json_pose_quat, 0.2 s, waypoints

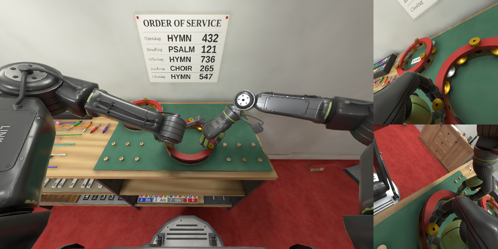R 411 -105 73, 1 0 -100, -31 95 -1, 21, tips 14 29 124, 24 64 125, 7 65 125, -10 41 65, -22 39 59. L 423 75 74, -1 1 -100, -88 -47 0, 19, tips 16 -31 124, 23 -64 125, 6 -65 125, -10 -41 64, -21 -39 58. Base. Head 0 46. Camera 104 -1 517, 70 0 -72, 0 -100 0
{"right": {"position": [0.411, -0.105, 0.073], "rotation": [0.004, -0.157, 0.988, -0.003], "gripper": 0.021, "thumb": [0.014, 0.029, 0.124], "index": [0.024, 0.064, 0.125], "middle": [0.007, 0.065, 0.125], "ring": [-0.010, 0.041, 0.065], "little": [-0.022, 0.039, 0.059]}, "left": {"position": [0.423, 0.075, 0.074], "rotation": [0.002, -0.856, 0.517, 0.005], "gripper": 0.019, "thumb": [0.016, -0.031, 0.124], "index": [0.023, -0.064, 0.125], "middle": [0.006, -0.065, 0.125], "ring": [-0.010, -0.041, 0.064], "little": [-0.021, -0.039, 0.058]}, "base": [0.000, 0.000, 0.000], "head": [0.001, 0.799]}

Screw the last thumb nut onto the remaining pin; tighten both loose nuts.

{"right": {"position": [0.412, -0.106, 0.073], "rotation": [0.004, 0.038, 0.999, 0.001], "gripper": 0.005, "thumb": [0.016, 0.040, 0.121], "index": [0.022, 0.057, 0.123], "middle": [0.005, 0.059, 0.123], "ring": [-0.010, 0.041, 0.062], "little": [-0.021, 0.040, 0.056]}, "left": {"rotation": [0.003, -0.739, 0.674, 0.005], "gripper": 0.003, "thumb": [0.015, -0.043, 0.121], "index": [0.022, -0.058, 0.124], "middle": [0.006, -0.058, 0.123], "ring": [-0.010, -0.041, 0.061], "little": [-0.020, -0.039, 0.055]}}
